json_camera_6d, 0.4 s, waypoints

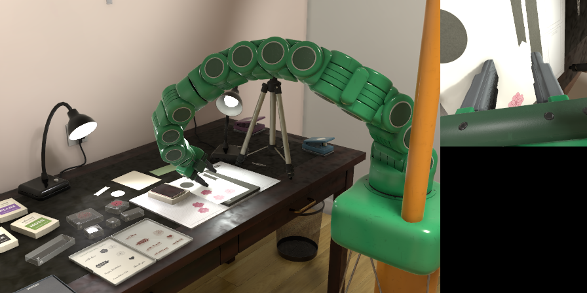R -41 99 1704, 50 49 71, 49 -84 23, 43. Camera 731, -2 -94 -35
{"arm": {"position": [-0.041, 0.099, 1.704], "rotation": [-0.711, -0.236, 0.663, 0.490, -0.842, 0.225], "gripper": 0.043}}

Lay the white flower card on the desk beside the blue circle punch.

{"arm": {"position": [-0.042, 0.086, 1.685], "rotation": [-0.711, -0.237, 0.662, 0.481, -0.851, 0.212], "gripper": 0.044}}
